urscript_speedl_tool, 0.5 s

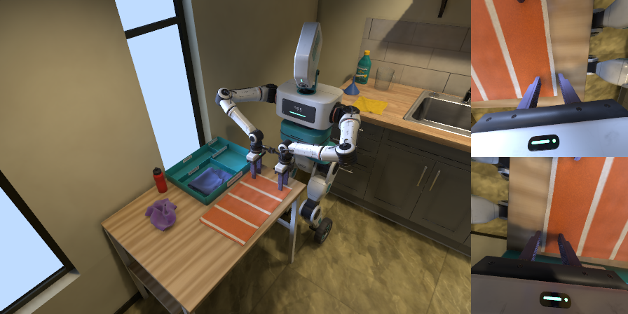R 44 1115 1247, -3 100 -4, -60 -5 -80, 46. L 186 1117 1143, -3 100 -4, 60 5 80, 46. Base. Camera 1132, -4 62 79, 100 7 0

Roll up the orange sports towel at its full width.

speedl(in_tool([0.000, 0.000, 0.006, 0.00, 0.00, 0.00]), a=5) # right
rq_move(172) # right
speedl(in_tool([0.000, 0.000, 0.008, 0.01, 0.00, 0.00]), a=5) # left
rq_move(173) # left
set_base([0.000, 0.000, 0.000])
